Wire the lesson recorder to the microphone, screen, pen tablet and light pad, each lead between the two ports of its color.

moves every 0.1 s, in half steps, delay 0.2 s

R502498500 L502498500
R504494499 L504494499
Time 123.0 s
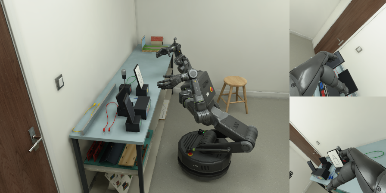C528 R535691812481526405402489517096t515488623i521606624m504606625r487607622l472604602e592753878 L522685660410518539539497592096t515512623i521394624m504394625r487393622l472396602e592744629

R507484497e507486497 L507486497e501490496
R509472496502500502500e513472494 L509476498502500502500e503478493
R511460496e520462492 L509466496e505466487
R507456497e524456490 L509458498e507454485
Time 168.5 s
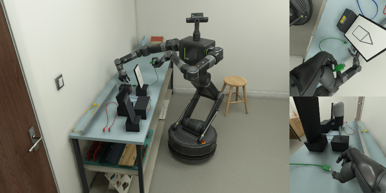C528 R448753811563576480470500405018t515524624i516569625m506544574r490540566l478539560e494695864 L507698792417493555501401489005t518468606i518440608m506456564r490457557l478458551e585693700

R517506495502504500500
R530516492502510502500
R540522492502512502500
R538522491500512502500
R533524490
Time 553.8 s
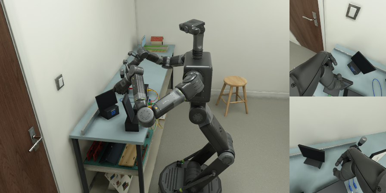C528 R461696704477588459437518575003t516533623i516558624m506544574r490540565l479540559e541685746 L452683627490572568585470543017t517476607i517431608m506457575r490459566l479460560e495687542

R566574549498526512500i498509502 Lm500500501
R566576547500528512500 Lt500501500
R567576542502528511500e597488525
R568576536502528511500
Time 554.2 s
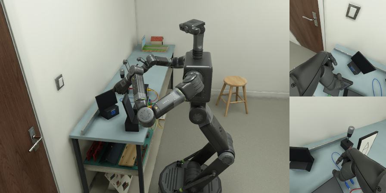C528 R474711715462585464451515586010t515529625i516565625m506544574r490540566l478540559e563690755 L452683627490572568585471543016t517475607i517431607m506457574r490460566l479461560e495687542

R571576532504530511500
R570574526504532511500
R572572516506532511500
R572572508506534509500
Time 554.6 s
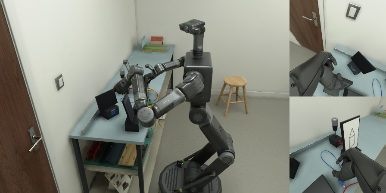C528 R487727724449582474468510594011t515528625i515565625m506544574r490540566l478540559e582688759 L452683627490572568585471544016t517475606i517431607m506457574r490460566l479461560e495687542

R566570495507536507500
R557564480509536508500
R545560458509536508500
R528550438509534506500
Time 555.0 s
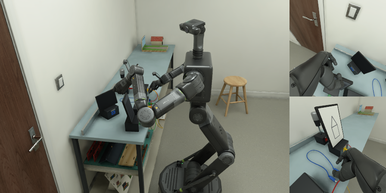C528 R501742725439579491491504600011t515528625i515565625m506544574r490540566l478540559e591693755 L452683627490572568585471544016t517475606i517431607m506457574r490460566l479461560e495687542

R510534437507528503500e488604404
R498520447506520501500e491582413
R496510471e496546446
R496502489502504500500e498516481
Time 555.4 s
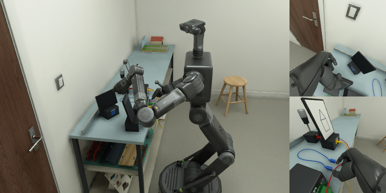C528 R506751714436577510514499599011t515528625i515565625m506544574r490540566l478540559e591718735 L452683626490572568585471544016t517475606i517431607m506457574r490460566l479461560e495686542

hold
hold
hold
hold
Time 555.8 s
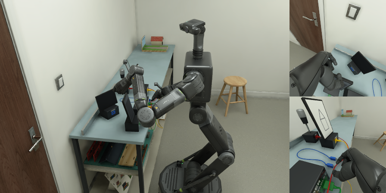C528 R505752713436576512516498599011t515528625i515565625m506544574r490540566l478540559e590720732 L452683627490572568585471544016t517475606i517431607m506457574r490460566l479461560e495686542

hold
R498498498
hold
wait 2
R486504511498498500500e503504494
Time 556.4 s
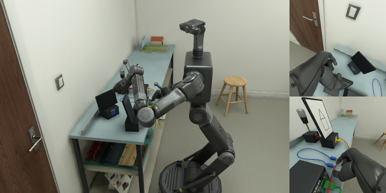C528 R505752713437576512516498599011t515528625i515565625m506544574r490540566l478540559e590720732 L452683626490572568585471544016t517475606i517431607m506457574r490460566l479461560e495686542

R471510521496498499500e504506491
R466514528496498497500e497504495
R468516526496498497500
R477522516
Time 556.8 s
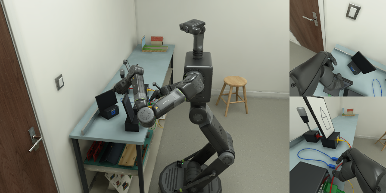C528 R502753715437577510515499599011t515528625i515565625m506544574r490540566l478540559e591721731 L452683626490572568585471544016t517475606i517431607m506457574r490460566l479461560e495686542

R489528506
R496528501
R498524500
R498518500
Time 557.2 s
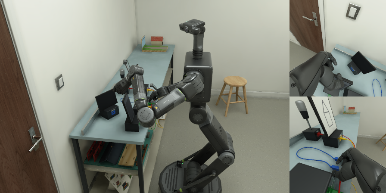C528 R497759718438578509514500599011t515528625i515565625m506544574r490540566l478540559e589721730 L452683627490572568585471544016t517475606i517431607m506457574r490460566l479461560e495686542

R498512500
R500506500
hold
hold
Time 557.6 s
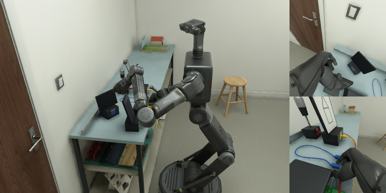C528 R497762718437578509514500599011t515528625i515565625m506544574r490540566l478540559e589722730 L452683627490572568585471544016t517475606i517431607m506457574r490460566l479461560e495686542

hold
Rt500507500i500496501
hold
Ri500495500
Rt500506500i501492500
Rt500505500
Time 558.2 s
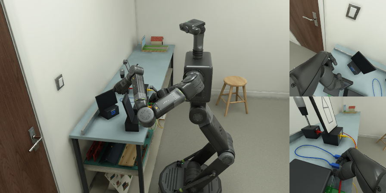C528 R497762718438578509514500599005t515533625i515563626m506544574r490540566l478540559e589722730 L452683627490572568585471544016t517475606i517431607m506457574r490460566l479461560e495686542

Rt500503500
Rt501514496i503485495m500500499r500500499l501500499
Rt502526489i505473488m500500497r500500497l501500498
Rt504535484i507465482l501500497
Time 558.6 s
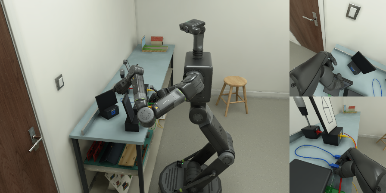C528 R497762718437578509514500599000t515536625i516558627m506544574r490540566l478540559e589722730 L452683627490572568585471544016t517475606i517431607m506457574r490460566l479461560e495686542

R500498500i506466482m500500497r500500497
Rm500500497r500500497l500500498
Rm500500497r500500497l500500498
Rm500500497r500500497l500500498
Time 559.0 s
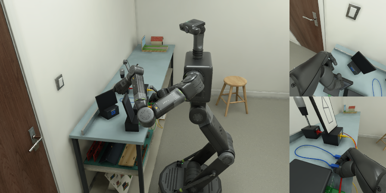C528 R497762718438578509514500599000t515537625i516557626m506544569r490540561l479540555e589722730 L452683627490572568585471544016t517475606i517431607m506457574r490460566l479461560e495686542

hold
Rm500500497r500501497l500501498
R500498500 Lt500502500i499499500
R498492500m500500497l500501498
R496484499 Lt500501500
R494474501m500501498r499501499l500501498
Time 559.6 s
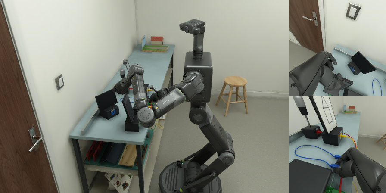C528 R497762718438578509514500599000t515537625i516557626m506544566r491541558l479541553e589722730 L452683627490572568585471544017t517476606i517430607m506457574r490460566l479461560e495686542

R492466500e488494512
R491454502
R491448502498498500500m500500499r500502499 L499500504500500502500
R486454511493492503500 L497500526495506513500
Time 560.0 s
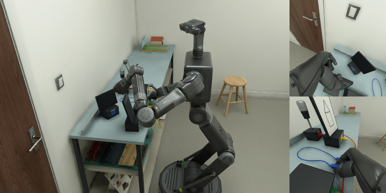C528 R496757718437578509514500599000t515537625i516557626m506545563r490541557l478542551e588721730 L452683626490572568585471544018t517477606i517430607m506457574r490460566l479461560e495687542

R482466519491484504500 L498502553491512525500
R479472524489480506500 L503502570490514533500
R477472522489480506500 L510500573489516535500
R477470516487480506500 L517498571491516535500
